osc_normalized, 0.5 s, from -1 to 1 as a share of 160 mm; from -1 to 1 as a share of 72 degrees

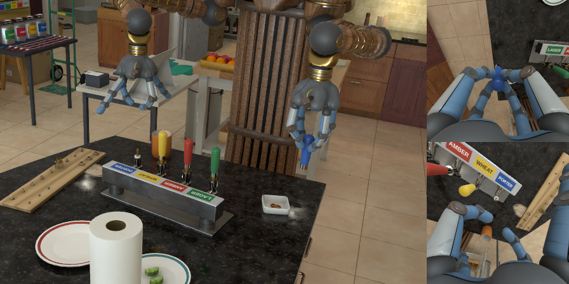R 783 -179 308, 0 -1 -100, -29 -96 0, 36, tips 0 -28 163, 146 0 157, 0 27 163, -142 0 161. L 864 418 360, 0 0 -100, 71 -71 0, 22, tips 0 21 178, 20 1 179, 0 -21 178, -21 0 178. Base. Camera 2074 653 860, -85 -36 -40, -42 90 8

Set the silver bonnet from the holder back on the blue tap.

[0.062, -0.499, -0.094, -0.001, -0.003, -0.064, 0.63, 0.000, 0.000, 0.000, 0.000, 0.000, 0.000, 0.000, 0.000, 0.000, -0.011, 0.000, -0.005, 0.000, -0.002, 0.001, 0.000, 0.000, 0.000, 0.93, 0.000, 0.000, 0.000, 0.000, 0.000, 0.000, 0.000, 0.000, 0.000, 0.000, 0.000, 0.000, 0.000, 0.000, 0.000]
